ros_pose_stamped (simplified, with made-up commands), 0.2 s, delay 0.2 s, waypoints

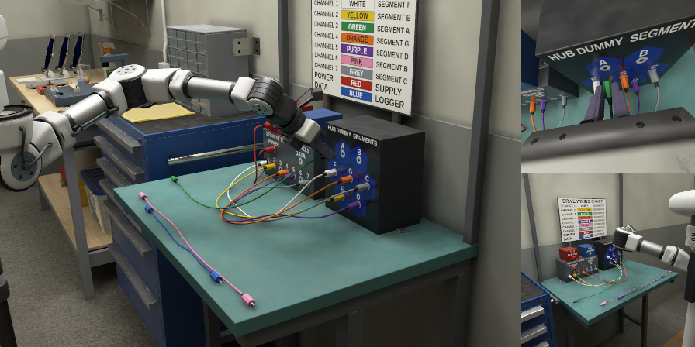R 934 81 172, 67 23 -70, 33 -95 0, 14. Base. Camera 569 -1188 563, 15 94 -32, 98 -17 -4
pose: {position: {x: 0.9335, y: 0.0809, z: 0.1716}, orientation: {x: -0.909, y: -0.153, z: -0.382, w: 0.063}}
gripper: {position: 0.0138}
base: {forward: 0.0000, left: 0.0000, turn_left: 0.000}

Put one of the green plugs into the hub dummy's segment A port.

pose: {position: {x: 0.9511, y: 0.0867, z: 0.1714}, orientation: {x: -0.910, y: -0.147, z: -0.382, w: 0.060}}
gripper: {position: 0.0000}
base: {forward: 0.0003, left: 0.0007, turn_left: 0.000}
